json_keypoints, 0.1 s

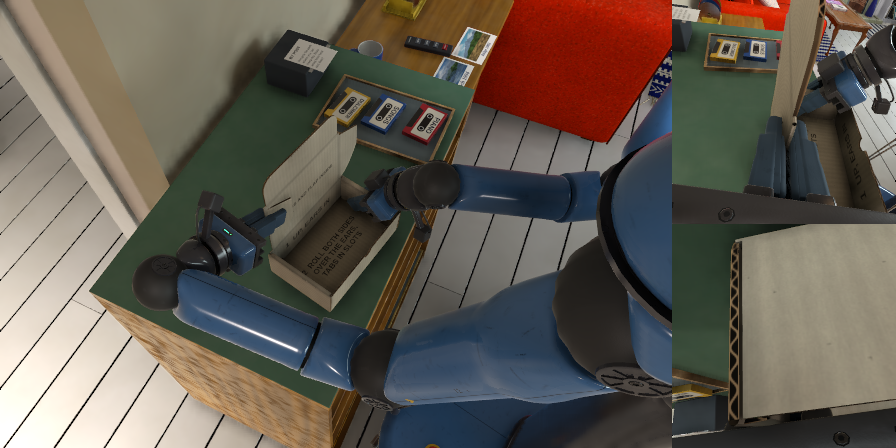R 470 -42 47, 65 -1 -76, 2 100 1, 13. L 518 139 180, -8 -92 -37, -100 8 2, 7. Base. Camera 172 454 903, 30 -42 -85, -82 -58 0
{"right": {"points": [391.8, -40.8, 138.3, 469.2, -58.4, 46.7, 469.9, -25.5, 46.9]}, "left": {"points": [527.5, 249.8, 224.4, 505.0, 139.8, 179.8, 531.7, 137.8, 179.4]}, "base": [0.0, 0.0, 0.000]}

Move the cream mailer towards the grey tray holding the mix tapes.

{"right": {"points": [392.0, -39.9, 138.2, 469.4, -51.7, 46.8, 470.0, -31.7, 46.9]}, "left": {"points": [526.4, 250.0, 223.4, 510.3, 139.2, 179.0, 530.3, 138.2, 178.8]}, "base": [14.2, -56.4, 0.074]}
